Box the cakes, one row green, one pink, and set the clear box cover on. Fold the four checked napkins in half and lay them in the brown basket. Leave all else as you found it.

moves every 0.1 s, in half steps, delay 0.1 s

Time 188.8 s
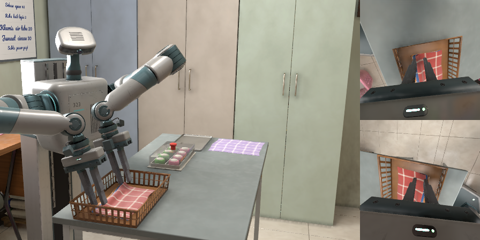C512 R438633548531595494409532526024e341556519 L452633598530595490591469474024e491526647

R500466503503500513500 L500466503503500513500
R504462502503500516504 L504464502503500516504
R511460501505500517500 L513462499505500517500
R517458498505500517503e552458505 L517460498505500517503
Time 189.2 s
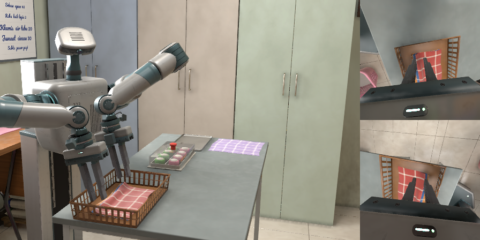C512 R438629548524597496407525527028e344552519 L452628598523597492593475474028e495524651

R520458498505500517500 L520460498505500517500
R519460497505500517500 L519462497505500517500
R517468498503500516500 L516468497503500516500
R514476498502500511500 L514476498
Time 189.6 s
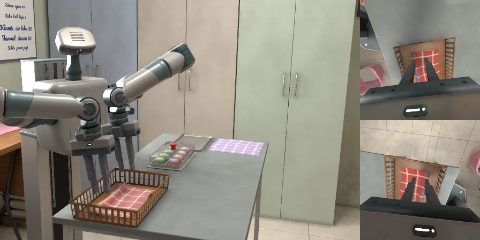C512 R441622548515599498405515527031e351546520 L455622597514599494595485473031e501525657

R508484501 L508484501
hold
L501496501501500501500
hold
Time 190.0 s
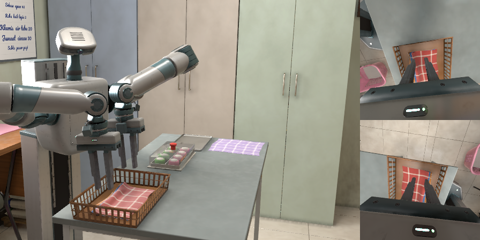C512 R442619547510599499404510527031e356543520 L457619597509599495596490473031e504526660

hold
L500498503
L500498503
R503498503 L503498503
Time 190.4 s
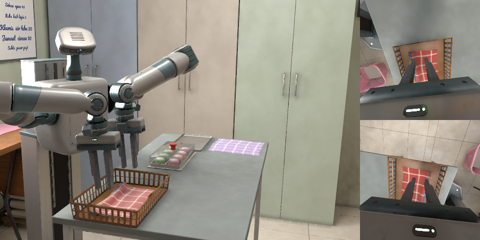C512 R442619547510599499404510527031e356543520 L457619596509600496596490473031e504526660

R507498505500502500500 L507498505500502500500
R515498508 L518498508500504500500
R521498511500504500503 L528500510500504500503
R530498516500506500500 L540500512499506501500
R537498518500508503500 L550498514499508501500
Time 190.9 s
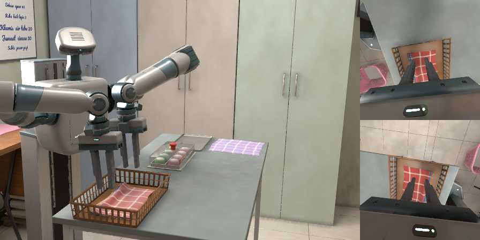C512 R444619548510599499405510528034e358543520 L459619597509600496595490472034e506526662

R545498521500510503500 L560498516499510501500
R551498524500510503500 L567498518500510500500
R558498526500512500500e570480513 L577498520501512501500
R562498531501512501503e577482515 L585498521501512501503
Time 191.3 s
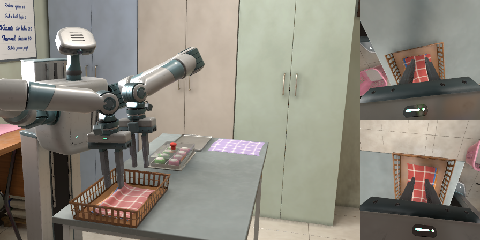C512 R451619550509600499406508533034e367541521 L468619599508600495594491467034e511529668

R569498532501514501500e583482518 L592498523501514501500
R574498536501514501500 L598500526501514501500
R580498536500516500500 L603498526500516503500
R581496537500516500500 L608498525500516503500e539526565
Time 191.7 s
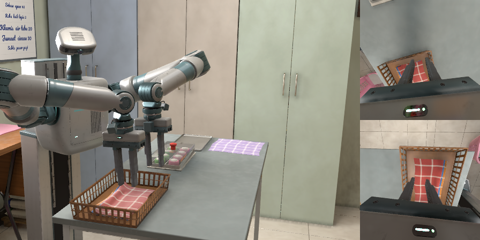C512 R461619555507600499408507540037e379538524 L482619602506600495591492460037e518532677

R585496539501516501500 L612498527501516501500
R587498541501516501504 L615498527501516501504
R588498542501516501500 L615498527501516501500
R591498542501518501500e599496546 L617498527501518501504
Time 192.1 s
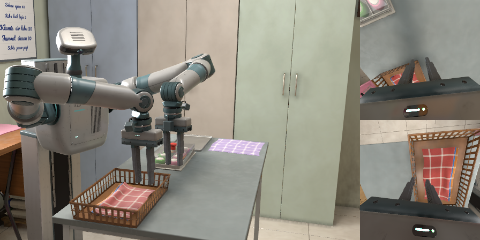C512 R475619560506600499412506548041e394536528 L499619606504600495588494452039e524536688

R592498544501518501500 L617498527501518501500
R592498544501518501503 L617498527500518500500
R591498545500518500500 L617498527500516500500
R591498542500516500500 L616498525501516501500
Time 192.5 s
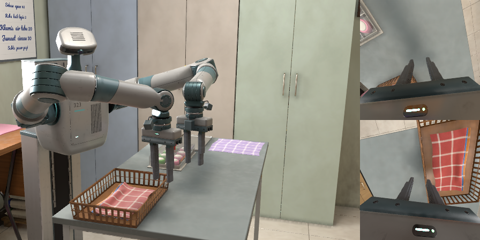C512 R489619567504600500417503556044e409536536 L518619610502600496583496444043e529541696

R588498542500516500500 L613500525501516501500e512524516
R587498541501516501500 L611498522503516500504
R584498540501516501500 L605498522501516499500
R580498539501516501504 L601498520501516499500
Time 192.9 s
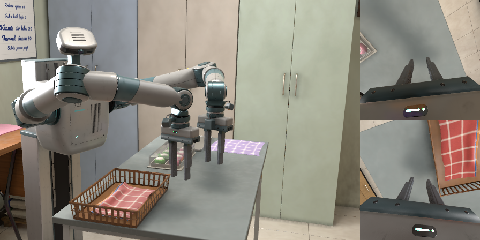C512 R504619573503600500423502563044e423537545 L536619613500600496577498437047e531544701

R576498537501514499500 L595498520500514500500
R572498535501514499500 L591498518501514501500
R566498532501512499500 L584498516501512501500
R562500531500512500500 L576498516503512500503
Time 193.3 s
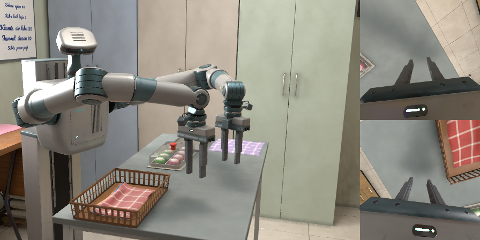C512 R517619579502600501428501570048e434540554 L552619616499600497572498430047e532548701

R555498526500510500500 L567498513501510499500
R548498524500510500500 L560496511501510499500
R540498521 L549498510
R532498517500506500503 L539498508501506499500
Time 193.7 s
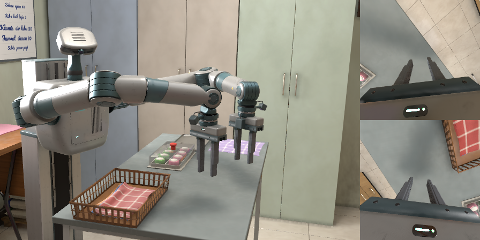C512 R526619584501600501433500574048e443543562 L564619619498600498567500426050e532550699

R523498511 L529498506
R515498508501504499500 L520498504501504499500
R507498505
hold
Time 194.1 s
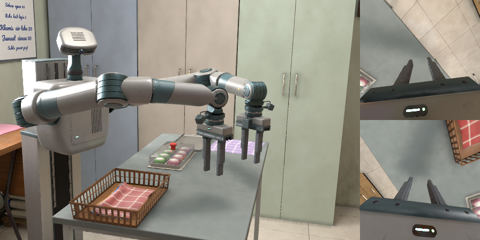C512 R531619586501600501435500576051e447545568 L570619620498600499565500424050e532551697

hold
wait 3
R496498498 L496496498
R495498497
L495496497
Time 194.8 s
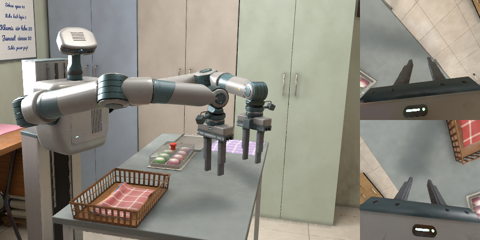C512 R532619586501600502435499576051e447545568 L570619620498600499565500424050e532551696

L496496498
hold
hold
hold
B500504506
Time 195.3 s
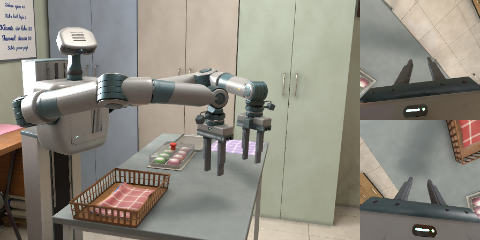C512 R531619586501600502435499576051e447545567 L570619619498600499565500424050e532551696

B499511518
B497519532
B495526546
R499496508497500500500 L501498507497500500500 B494533557
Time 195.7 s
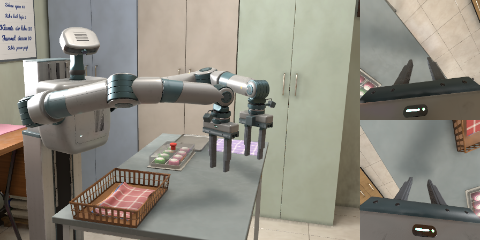C512 R540620600502600503430499572051e454545574 L576619636499600500570500428050e533551707

B493538565
B492542571
R497498500 L497498503 B492543575
B492543576
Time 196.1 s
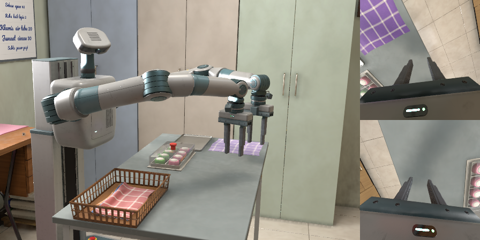C512 R559619649501600502418500557051e479545604 L588619692499600498582500443050e531551750

B492541573
B492538566
B494533558
B496527548
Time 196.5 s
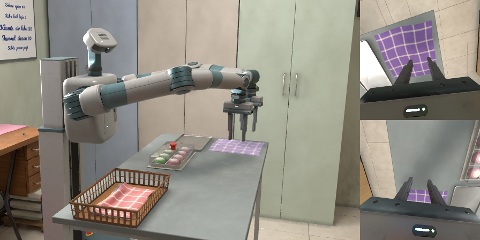C512 R569619703501600502408500539051e500545644 L588619751499600498592500461050e521551797

B497520535
B498512520
hold
hold
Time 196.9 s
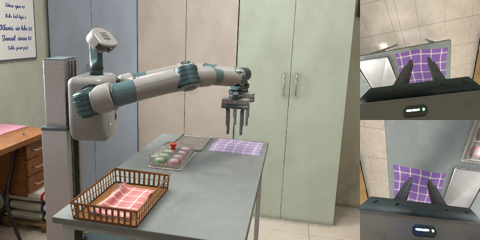C512 R569619727501600501405500530051e507545665 L585619776500600497595499470050e511551819

hold
hold
hold
hold
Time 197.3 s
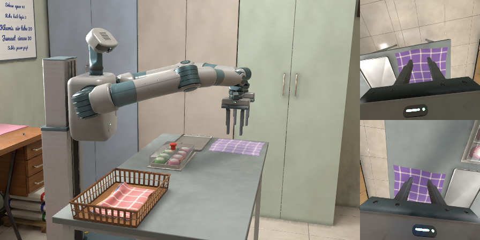C512 R570619726501600502405500530051e508545665 L585619775500600498595500470050e511551820

hold
hold
R497502497 L497502497
R497508500 L499508499
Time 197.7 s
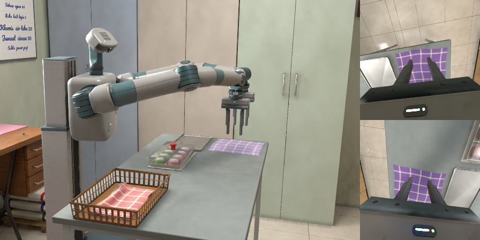C512 R570619726501600502405500530051e508545665 L585619775500600498595500470050e511551820

R497520500500502500500 L499520499500502500500
R497530500 L501530499
R497540497 L503540497
R497548497500504500500 L503546497500502500500
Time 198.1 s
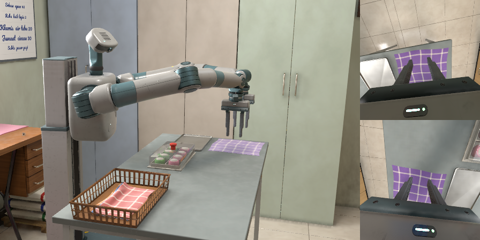C512 R569623726501600502405500531051e508546665 L585623775500600498595500469050e512553820

R497552497 L502552496500504500500
R496552498500504500500 L502552496
R496552498 L502552496500504500500
R496548498501502499500 L502548496
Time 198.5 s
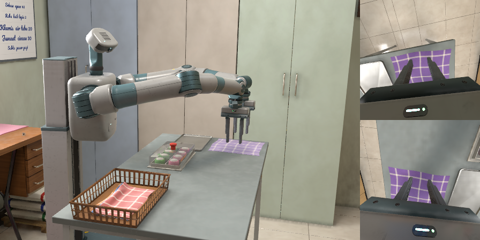C512 R569631726500600502406500533051e509550665 L586631774499600498595500467050e513557819

R499540499501502499500 L502540496
R497534500 L500534497501502499500
R497524500 L500524497
R497518500 L499518499
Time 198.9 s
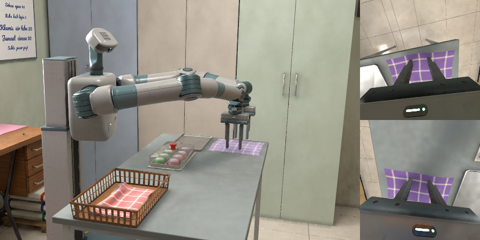C512 R569638726501600502406500534051e510554664 L587638774499600498594500466050e513561818

R497514497 L497514500
R497512497 L496512498
R497510497 L497510500
R499508499 L497508497
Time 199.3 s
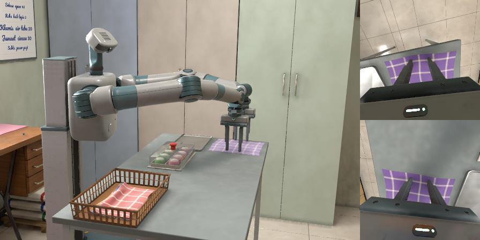C512 R569641726501600502406500534051e510556664 L587641774500600498594500466050e514563818

hold
R497502500 L499502499
R496502498500500500497
R496502498500500500496
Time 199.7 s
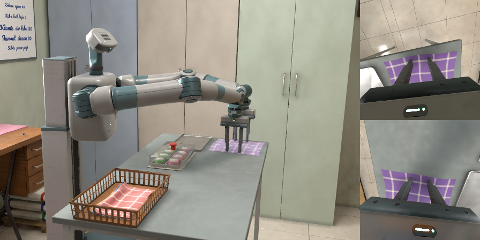C512 R569641726501600502406500534051e510557664 L587641774500600498594500466050e514564818

hold
R499502499500500500503
hold
hold
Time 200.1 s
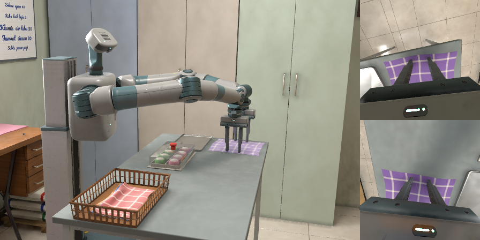C512 R569641726501600502406500534050e510557664 L587641774500600498594500466050e514564818

hold
hold
R499502499500500500496 L499500499500500500496
hold
R499502499500500500497 L497502497500500500497
